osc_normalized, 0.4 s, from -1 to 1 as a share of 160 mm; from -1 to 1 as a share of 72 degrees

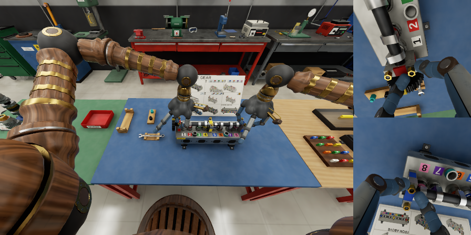R 582 -291 178, 0 0 -100, 38 92 0, 18, tips 0 -19 179, 146 0 157, 0 19 178, -146 0 158. L 522 70 179, -1 8 -100, -76 -64 -4, 18, tips 0 19 179, 143 0 160, 0 -19 179, -143 0 160. Base. Head 10 48. Camera 114 13 689, 65 12 -75, 18 -98 0

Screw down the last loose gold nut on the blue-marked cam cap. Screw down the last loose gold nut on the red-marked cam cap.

[0.000, -0.005, 0.000, 0.003, 0.001, 0.050, 0.93, 0.000, 0.032, 0.000, 0.000, 0.000, 0.000, 0.000, -0.046, 0.002, 0.000, 0.000, 0.000, -0.002, -0.001, -0.001, 0.002, -0.003, 0.063, 1.00, 0.000, -0.032, -0.004, 0.000, 0.000, 0.000, 0.000, 0.031, -0.003, 0.008, 0.000, 0.008, 0.000, 0.000, 0.000, 0.000, 0.000]
